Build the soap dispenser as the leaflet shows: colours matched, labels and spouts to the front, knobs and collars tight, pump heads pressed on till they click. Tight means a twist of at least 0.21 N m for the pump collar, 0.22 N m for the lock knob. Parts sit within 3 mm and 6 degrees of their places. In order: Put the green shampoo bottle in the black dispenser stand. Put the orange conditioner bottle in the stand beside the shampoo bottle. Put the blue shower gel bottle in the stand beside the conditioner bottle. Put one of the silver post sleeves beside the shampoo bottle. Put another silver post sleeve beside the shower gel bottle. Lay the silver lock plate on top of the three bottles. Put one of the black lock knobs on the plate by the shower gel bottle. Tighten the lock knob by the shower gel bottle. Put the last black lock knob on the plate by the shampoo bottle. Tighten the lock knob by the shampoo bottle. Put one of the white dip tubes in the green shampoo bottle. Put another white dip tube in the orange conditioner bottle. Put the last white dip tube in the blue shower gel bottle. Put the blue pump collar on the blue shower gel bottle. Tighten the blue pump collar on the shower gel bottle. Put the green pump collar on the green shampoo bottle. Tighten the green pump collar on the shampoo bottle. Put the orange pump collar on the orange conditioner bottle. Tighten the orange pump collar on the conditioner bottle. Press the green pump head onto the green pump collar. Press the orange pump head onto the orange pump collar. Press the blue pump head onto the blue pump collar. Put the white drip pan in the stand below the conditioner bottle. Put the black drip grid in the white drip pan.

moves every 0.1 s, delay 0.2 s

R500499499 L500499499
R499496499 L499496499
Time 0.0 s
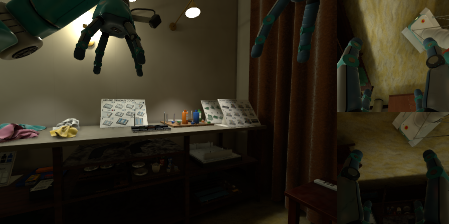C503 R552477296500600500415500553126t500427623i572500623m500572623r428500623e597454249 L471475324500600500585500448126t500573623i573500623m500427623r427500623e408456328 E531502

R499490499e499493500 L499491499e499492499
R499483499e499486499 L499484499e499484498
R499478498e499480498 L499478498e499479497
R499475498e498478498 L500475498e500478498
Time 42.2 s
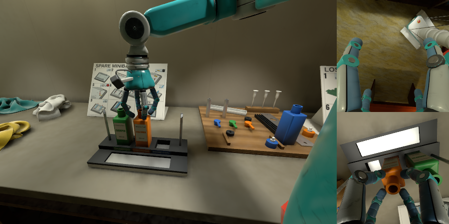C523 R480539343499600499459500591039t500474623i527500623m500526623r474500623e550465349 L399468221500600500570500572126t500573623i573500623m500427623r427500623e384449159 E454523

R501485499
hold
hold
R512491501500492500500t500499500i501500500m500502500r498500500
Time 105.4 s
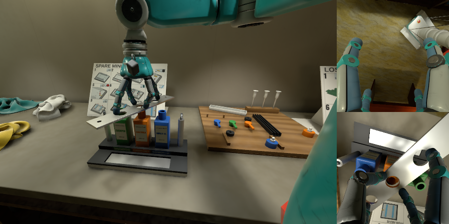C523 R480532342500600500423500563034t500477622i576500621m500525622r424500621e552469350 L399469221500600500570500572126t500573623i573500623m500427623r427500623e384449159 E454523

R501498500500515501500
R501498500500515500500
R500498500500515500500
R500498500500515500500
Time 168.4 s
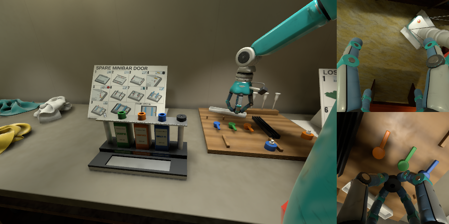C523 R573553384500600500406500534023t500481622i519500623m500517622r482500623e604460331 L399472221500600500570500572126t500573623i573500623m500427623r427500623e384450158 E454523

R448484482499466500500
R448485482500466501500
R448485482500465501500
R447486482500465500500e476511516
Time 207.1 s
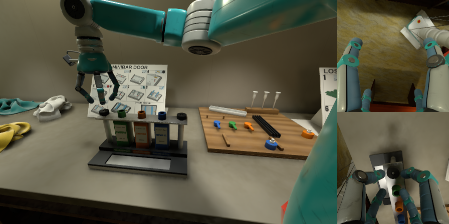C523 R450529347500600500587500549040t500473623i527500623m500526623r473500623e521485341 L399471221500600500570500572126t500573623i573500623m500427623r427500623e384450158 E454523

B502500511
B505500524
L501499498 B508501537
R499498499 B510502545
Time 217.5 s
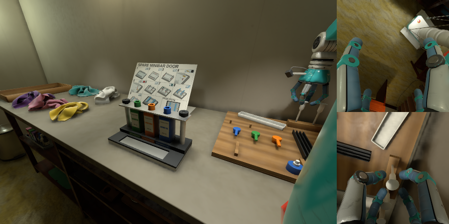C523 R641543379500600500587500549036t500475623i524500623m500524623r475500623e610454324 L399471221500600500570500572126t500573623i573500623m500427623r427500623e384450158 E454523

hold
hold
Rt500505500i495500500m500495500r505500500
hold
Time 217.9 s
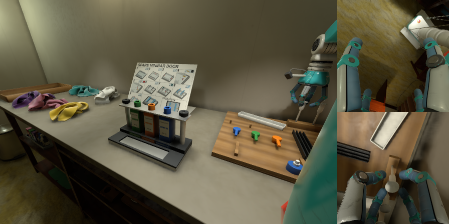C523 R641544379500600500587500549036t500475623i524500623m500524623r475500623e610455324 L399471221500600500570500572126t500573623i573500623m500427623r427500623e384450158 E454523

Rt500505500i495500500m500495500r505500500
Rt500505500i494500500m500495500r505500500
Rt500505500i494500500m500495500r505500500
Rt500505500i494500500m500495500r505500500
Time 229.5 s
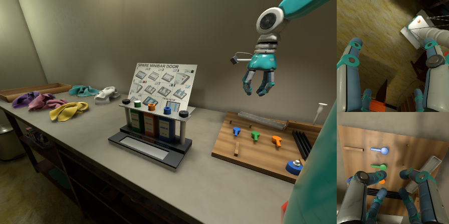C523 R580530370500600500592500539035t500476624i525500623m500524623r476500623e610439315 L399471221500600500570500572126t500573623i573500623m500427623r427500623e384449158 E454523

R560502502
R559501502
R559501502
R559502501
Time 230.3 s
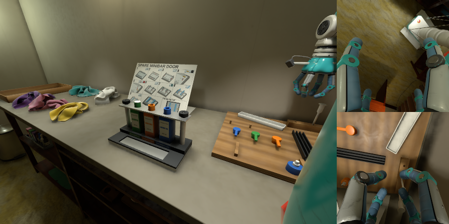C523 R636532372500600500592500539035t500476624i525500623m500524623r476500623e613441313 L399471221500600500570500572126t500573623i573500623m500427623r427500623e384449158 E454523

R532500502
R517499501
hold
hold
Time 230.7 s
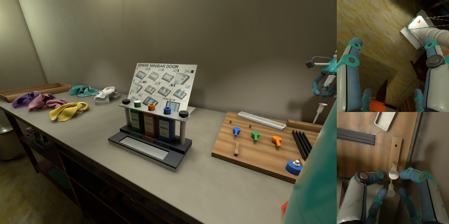C523 R653533372500600500592500540035t500476624i525500623m500524623r476500623e612450319 L399471221500600500570500572126t500573623i573500623m500427623r427500623e384449158 E454523

hold
hold
hold
Re503501497
hold
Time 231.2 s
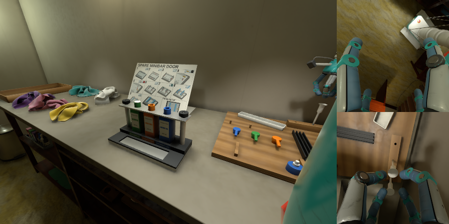C523 R653533372500600500592500540035t500476624i525500623m500524623r476500623e612451320 L399471221500600500570500572126t500573623i573500623m500427623r427500623e384449158 E454523

hold
Re504502495
R500498500
Re504503495
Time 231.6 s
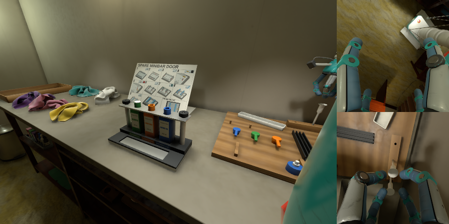C523 R654533372500600500592500540035t500476624i525500623m500524623r476500623e613451319 L399471221500600500570500572126t500573623i573500623m500427623r427500623e384449158 E454523

Re506505494
hold
R501498500e505505494
Re506506493
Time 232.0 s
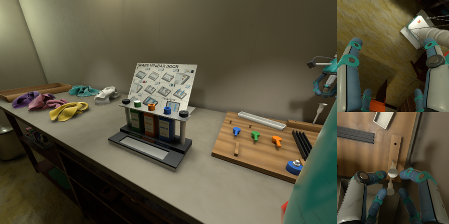C523 R653533372500600500592500540035t500476624i525500623m500524623r476500623e615452317 L399471221500600500570500572126t500573623i573500623m500427623r427500623e384449158 E454523

hold
Re506507493
hold
Re507509491
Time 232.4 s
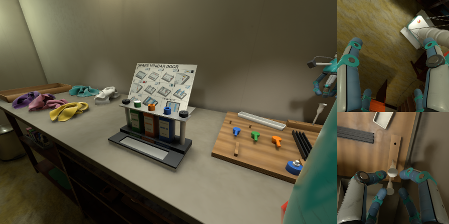C523 R654533372500600500592500540035t500476624i525500623m500524623r476500623e617454315 L399471221500600500570500572126t500573623i573500623m500427623r427500623e384449158 E454523

R501498499e507511490
Re510517487
Re507515491
Re504512493
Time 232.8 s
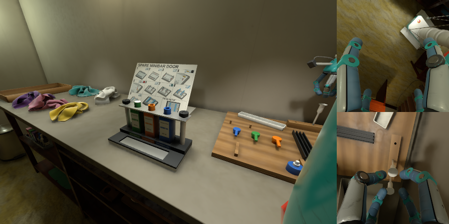C523 R654533372500600500592500540035t500476624i525500623m500524623r476500623e620458312 L399471221500600500570500572126t500573623i573500623m500427623r427500623e384449158 E454523

Re503511494
Re504513494
Re504514494
Re504519494
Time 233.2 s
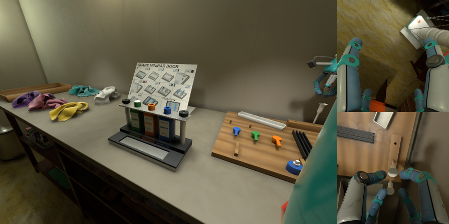C523 R653533372500600500592500540035t500476624i525500623m500524623r476500623e622464309 L399471221500600500570500572126t500573623i573500623m500427623r427500623e384449158 E454523

Re504522493
R500498499e505532492 Le500499500
Re504539490
Re500530496
R501502500e497518500
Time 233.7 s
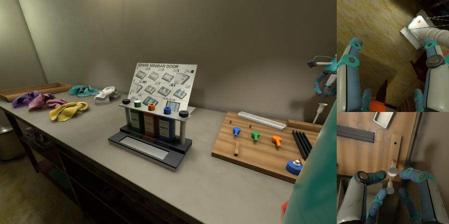C523 R653532372500600500591500540035t500476624i525500623m500524623r476500623e624468307 L399471221500600500570500572126t500573623i573500623m500427623r427500623e384449158 E454523

R499509501e497511501
R499516501e497509501
R500518500e497511502
R500517500e496512501
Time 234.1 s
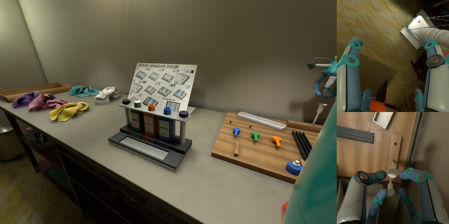C523 R653535372500600500592500540035t500476624i525500623m500524623r476500623e623478307 L399471221500600500570500572126t500573623i573500623m500427623r427500623e384449158 E454523

R500514500
R500509500
R500504500
hold
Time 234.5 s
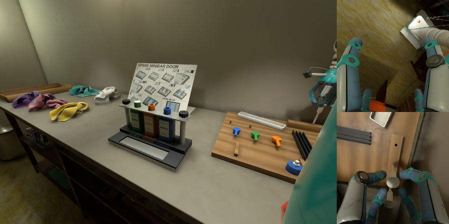C523 R653542372500600500592500540035t500476624i525500623m500524623r476500623e621483308 L399471221500600500570500572126t500573623i573500623m500427623r427500623e384449158 E454523

hold
Rt500503500i498500500m500498500r502500500
Rt500506500i495500500m500495500r505500500
Rt500506500m500495500
Rt500506500i495500500m500494500r505500500
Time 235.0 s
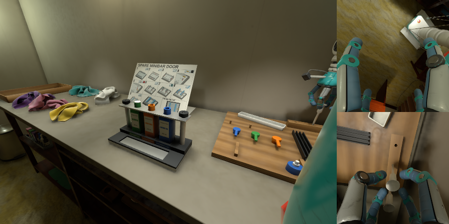C523 R653544373500600500592500540035t500476624i525500623m500524623r476500623e621483308 L399471221500600500570500572126t500573623i573500623m500427623r427500623e384449158 E454523

Rt500506500i495500500m500494500r505500500
Rt500506500i495500500m500494500r505500500
Rt500506500i495500500m500494500r505500500
Rt500506500i495500500m500494500r505500500
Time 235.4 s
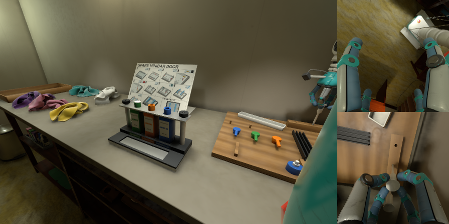C523 R653544373500600500592500540021t500484624i519500623m500518624r481500623e621483308 L399471221500600500570500572126t500573623i573500623m500427623r427500623e384449158 E454523

Rt500506500i494500500m500494500r505500500
Rt500501499i494500500m500498499r506500500
Ri499500499r506500499
Rr506500499
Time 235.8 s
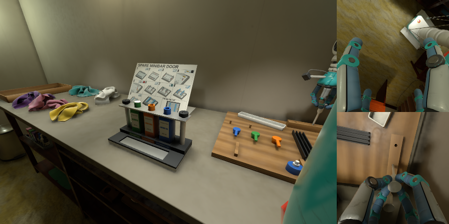C523 R653544372500600500592500540011t500489625i515500624m500514625r487500623e621483308 L399471221500600500570500572126t500573623i573500623m500427623r427500623e384449158 E454523

Rt500506498i493500497m500492497r504500498
Rt500509497i487500495m500488495r507500496
Rt500509496i486500494m500487494r508500495
Rm500487494r509500495
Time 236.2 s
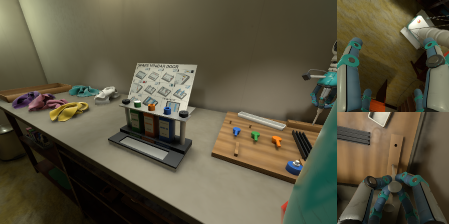C523 R653544373500600500592500540011t500489624i515500624m500514624r490500624e621483308 L399471221500600500570500572126t500573623i573500623m500427623r427500623e384449158 E454523

R500489500
R500475499
R491465499
R479461498
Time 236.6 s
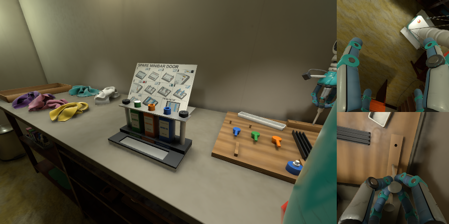C523 R653544372500600500592500540009t500491624i513500624m500513624r491500623e621482308 L399471221500600500570500572126t500573623i573500623m500427623r427500623e384449158 E454523

R464467497500500500500e511482481
R450477496t500508496i486500494m501486493r510500495e511473481 Le499503502
R443484495t500509495i485500492m501484492r511500494e507468486 Le499504501
R441487495t500510495i484500492m501483491r512500493e502467494
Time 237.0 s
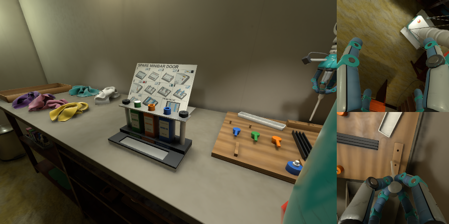C523 R644529372500600500592500540009t500491624i513500624m500513624r491500623e626476302 L399471221500600500570500572126t500573623i573500623m500427623r427500623e384449158 E454523

R440488495i484500491m501483491e499471498
R441489495m501483492
R442489495m501483491
R441489495t500508496i487500494m501486493r509500495
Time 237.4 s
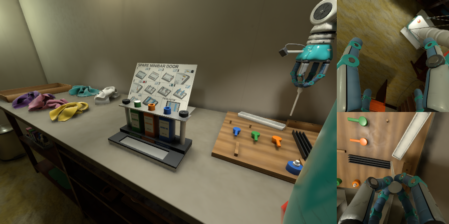C523 R619522370501600500592499540009t500491624i513500624m500513624r491500623e627462298 L399471221500600500570500572126t500573623i573500623m500427623r427500623e384450158 E454523

R442489495t500507496i488500494m501487493r508500495
R442488495m501487493
R442489495500500500500m501487493e487493523
R441489495m501487494r508501496e483492527
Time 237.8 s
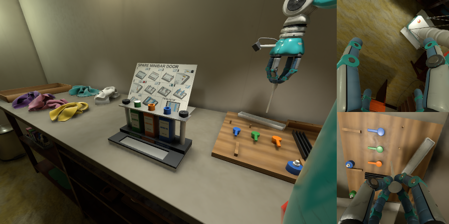C523 R593518368500600500592500540009t500491624i513500624m500513624r491500623e625459303 L399471221500600500570500572126t500573623i573500623m500427623r427500623e384450158 E454523

R441489495m502487494r508501496e480491529
R442489495m502487494r508501496
R442489495m502486493r508501496
R442489495i487501493m502486493r508501496
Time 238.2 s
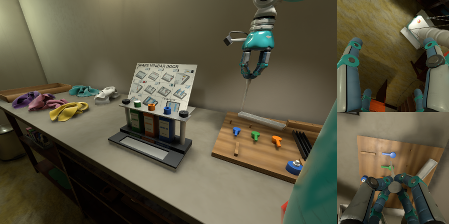C523 R567514366501600500592499540009t500491623i513500624m500513624r491500623e617455314 L399471221500600500570500572126t500573623i573500623m500427623r427500623e384450158 E454523

R442489495i487501493m502486493r508501496
R441489495i487501494m502486493r508501496
R441489494i487501494m502486493r508501496
R442490494i487501494m502486493r508501496
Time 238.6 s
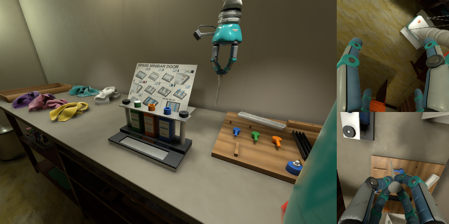C523 R544511364501600500592499540009t500491623i513500624m500513624r491500623e603448328 L399471221500600500570500572126t500573623i573500623m500427623r427500623e384450158 E454523

R442490495i487501493m502486493r508501496
R442490495i487501493m502486493r508501496e448486515
R443492494i487501493m502486493r508501496e447487511
R444493494i487501493m502486493r508501496
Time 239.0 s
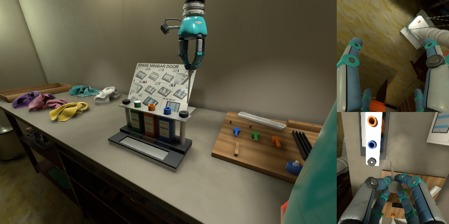C523 R518507362501600500592499540009t500491623i513500624m500513624r491500623e583442338 L399471221500600500570500572126t500573623i573500623m500427623r427500623e384450158 E454523

R453497495i487501493m502486493r508501496
R466500497i487501493m502486493r508501496
R482501498i487501493m502486493r508501496
Ri487501493m502486493r508501496
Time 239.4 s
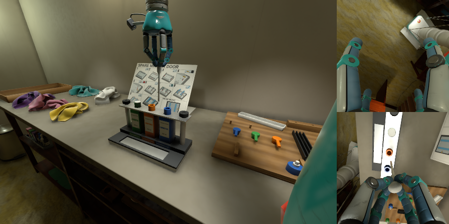C523 R491505360501600500592499540009t500491623i513500624m500513624r491500623e560439342 L399471221500600500570500572126t500573623i573500623m500427623r427500623e384450158 E454523

R500498499t501507497i487501493m502486493r508501496
Ri487501494m502486493r508501497
Ri487501494m502486493r507501497
R502499501i487501493m502486492r508501496
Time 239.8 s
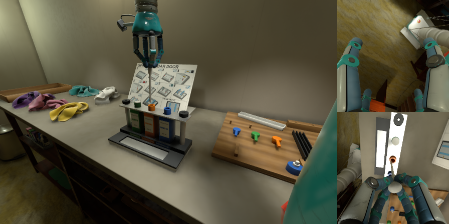C523 R486505359500600500592500540009t500491624i513500624m500513624r491500623e555439343 L399471221500600500570500572126t500573623i573500623m500427623r427500623e384450158 E454523

R503500502i486501493m502486493r508501496
R504501503i486501493m502486493r507501496
R503502503i487501493m502487493r507501496
R501503501i487501493m502487493r507501496
